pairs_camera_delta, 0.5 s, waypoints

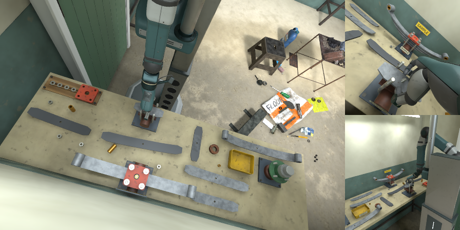R -112 -22 821, -11 34 93, -25 90 -35, 25, tips 18 19 108, 19 74 108, 6 45 62. Base. Camera 866, 21 -36 -91

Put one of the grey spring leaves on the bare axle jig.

position x=-5 y=+10 z=+24 rotation rx=-0.1 ry=+0.0 rz=+0.0 grip=-15 thumb thumb_x=+1 thumb_y=+22 thumb_z=-9 index index_x=+2 index_y=-20 index_z=-9 middle middle_x=+0 middle_y=+0 middle_z=+0 | base forward=+0 left=+0 turn_left=+0.0
